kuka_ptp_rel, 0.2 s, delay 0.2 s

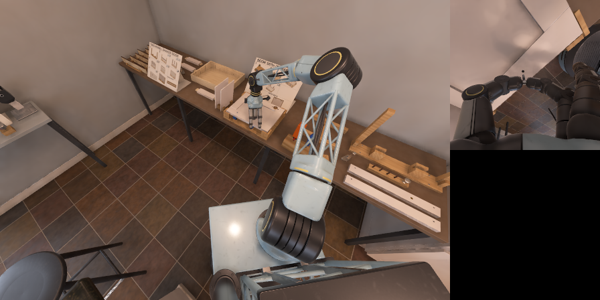R joints 34 62 44 82 132 -59 25, 813 -110 112, -7 -2 -100, -100 4 7, 4, tips 0 -16 157, 30 100 174, 0 11 160, -30 100 174. Torso joints 563. Base. Head -8 56. Camera 11 194 922, 55 -7 -83, -13 -99 0

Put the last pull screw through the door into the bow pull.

PTP_REL {A1 0.00, A2 0.10, A3 -0.01, A4 -0.14, A5 -0.01, A6 -0.03, A7 -0.09}
GRIP(0.0)
